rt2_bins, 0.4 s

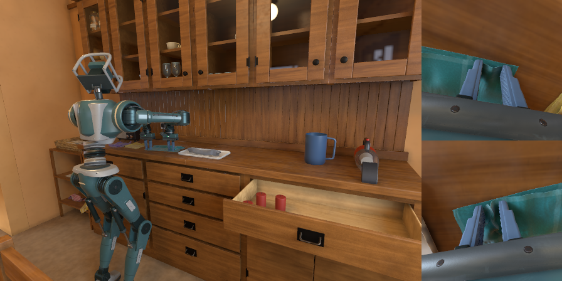R 475 -142 199, 0 0 -100, -18 98 0, 22. L 435 54 199, 1 0 -100, -16 99 0, 27. Base. Camera -834 -1260 599, 85 50 -20, 50 -86 -3

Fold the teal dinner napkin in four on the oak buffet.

0 128 124 128 128 128 128 182 128 128 130 129 129 128 182 128 128 128
